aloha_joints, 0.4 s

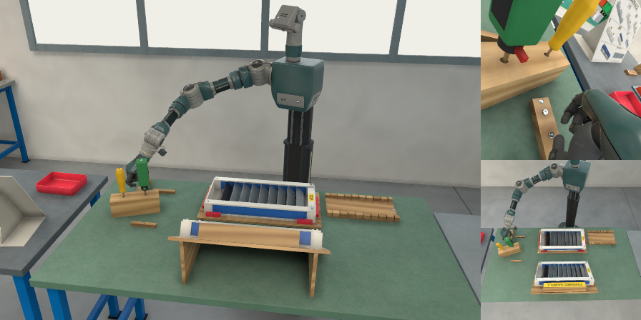R joints 62 53 -79 59 55 -41 44, 663 -444 43, 0 0 -100, 92 -38 0, 8, tips 17 30 106, 18 64 108, 7 43 74, -10 40 66, -22 39 60. Torso joints 798. Base. Camera 1824 705 926, -79 -44 -43, -49 87 0
[1.077, 0.924, -1.380, 1.030, 0.960, -0.710, 0.766, 0.09, 0.017, 0.030, 0.106, 0.018, 0.064, 0.108, 0.007, 0.043, 0.074, -0.010, 0.040, 0.066, -0.022, 0.039, 0.060, 0.798, 0.000, 0.000, 0.000]

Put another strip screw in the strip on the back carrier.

[1.047, 0.901, -1.379, 0.997, 0.936, -0.677, 0.786, 0.09, 0.017, 0.031, 0.106, 0.017, 0.064, 0.107, 0.007, 0.043, 0.074, -0.010, 0.041, 0.065, -0.021, 0.039, 0.060, 0.798, 0.000, 0.000, 0.000]
